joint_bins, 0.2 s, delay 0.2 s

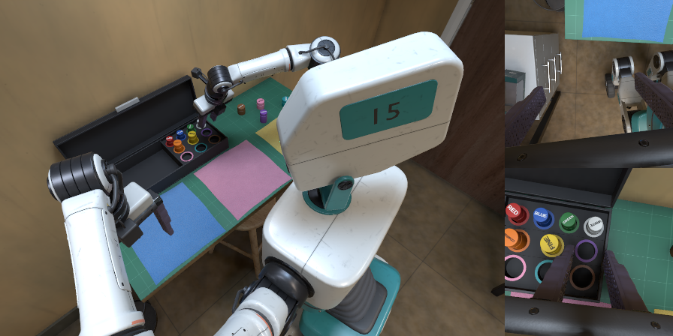R joints 121 29 -115 89 -86 72 68, 601 -171 895, 42 -8 -90, -18 -98 0, 43. L joints 6 136 26 105 -36 101 -151, 305 318 1067, 0 0 -100, 0 -100 0, 128. Torso joints 198. Base. Camera -20 366 1646, 38 -48 -79, -80 -60 -2

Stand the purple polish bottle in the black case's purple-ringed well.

134 154 125 145 123 130 120 85 128 128 128 128 128 128 128 255 128 128 128 128
